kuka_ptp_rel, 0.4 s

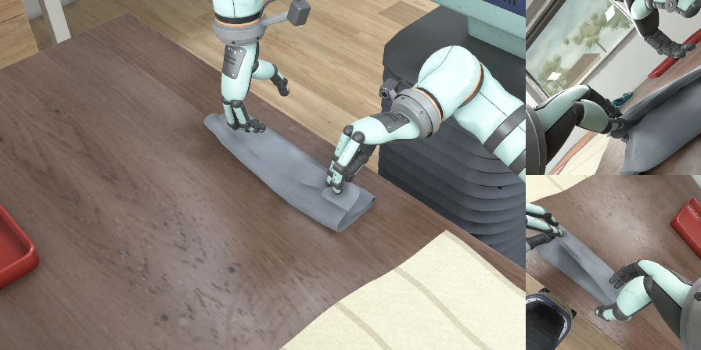R joints 95 45 -56 97 128 -123 116, 514 -53 82, -55 8 -83, 84 0 -55, 44, tips 13 11 104, 18 67 105, 3 68 105. L joints 53 42 -51 136 15 -108 107, 533 90 55, 67 -7 -74, -74 0 -67, 0, tips 12 -31 105, 18 -40 105, 4 -40 106. Torso joints 120. Base. Camera 957 494 629, -44 -57 -69, -75 66 -6

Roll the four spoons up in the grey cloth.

R: PTP_REL {A1 4.26, A2 -7.98, A3 -1.62, A4 -18.72, A5 5.14, A6 -2.38, A7 -6.28}
R: GRIP(44.4)
L: PTP_REL {A1 0.09, A2 0.33, A3 -0.61, A4 -0.20, A5 -2.22, A6 0.99, A7 0.34}
